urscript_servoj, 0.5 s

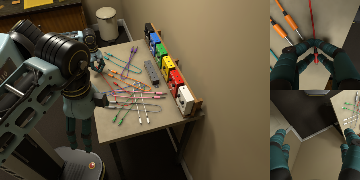R joints 123 21 -92 91 121 -98 -18, 410 -31 445, 0 0 -100, 0 100 0, 112, tips 19 -66 131, 19 66 131, -19 66 131, -19 -66 131. L joints -53 24 50 114 55 -84 10, 157 517 42, 7 -6 -100, -77 -64 -1, 0, tips 18 4 132, 19 -7 133, -19 -7 132, -19 13 132. Torso joints 756. Base. Camera 594 -248 888, -17 60 -78, 97 23 -4
servoj([2.1429, 0.3685, -1.6139, 1.5968, 2.1121, -1.7175, -0.3135]) # right
rq_move(0) # right
set_thumb([0.019, -0.066, 0.131]) # right
set_index([0.019, 0.066, 0.131]) # right
set_middle([-0.019, 0.066, 0.131]) # right
set_ring([-0.019, -0.066, 0.131]) # right
servoj([-0.9257, 0.4102, 0.8722, 1.9883, 0.9641, -1.4646, 0.1791]) # left
rq_move(255) # left
set_thumb([0.018, 0.004, 0.132]) # left
set_index([0.019, -0.007, 0.133]) # left
set_middle([-0.019, -0.007, 0.132]) # left
set_ring([-0.019, 0.013, 0.132]) # left
set_torso([0.756])
set_base([0.000, 0.000, 0.0000])

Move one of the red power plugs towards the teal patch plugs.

servoj([2.1426, 0.3678, -1.6143, 1.5958, 2.1115, -1.7174, -0.3139]) # right
servoj([-0.8521, 0.4513, 1.1166, 1.5724, 0.9917, -1.5171, -0.3413]) # left
set_thumb([0.018, -0.007, 0.126]) # left
set_index([0.019, 0.011, 0.124]) # left
set_middle([-0.019, 0.007, 0.125]) # left
set_ring([-0.019, -0.003, 0.125]) # left
set_base([0.000, 0.000, -0.0002])
